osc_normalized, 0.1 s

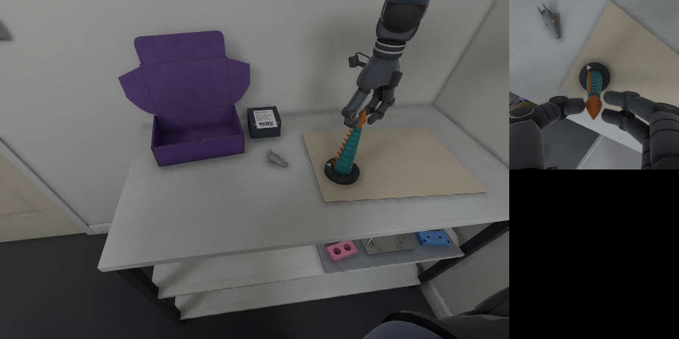R 601 -419 213, -2 1 -100, 36 -93 -1, 24, tips 0 -25 159, 15 23 160, -15 22 160. Base. Camera 133 -23 595, 67 -14 -73, -21 -98 0

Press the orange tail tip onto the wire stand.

[0.001, 0.000, 0.051, 0.000, 0.000, 0.000, 0.39, 0.000, -0.001, -0.006, 0.000, 0.000, 0.000, 0.000, 0.000, 0.000, 0.000, 0.000, 0.000]
